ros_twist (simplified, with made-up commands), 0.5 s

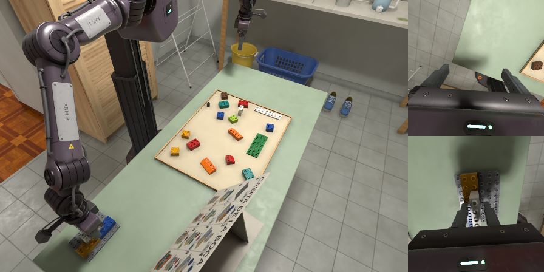R 92 -750 43, 0 0 -100, -95 33 0, 33. L 403 279 178, 0 0 -100, 0 -100 0, 110. Base. Camera 478 -962 795, -14 66 -74, 97 22 1

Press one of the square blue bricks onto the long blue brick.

right_twist: {linear: {x: 0.000, y: 0.000, z: 0.021}, angular: {x: 0.00, y: 0.00, z: 0.00}}
right_gripper: {position: 0.038}
left_twist: {linear: {x: 0.000, y: 0.000, z: 0.000}, angular: {x: 0.00, y: 0.00, z: 0.00}}
left_gripper: {position: 0.110}
cmd_vel: {linear: {x: 0.000, y: 0.000}, angular: {z: 0.000}}
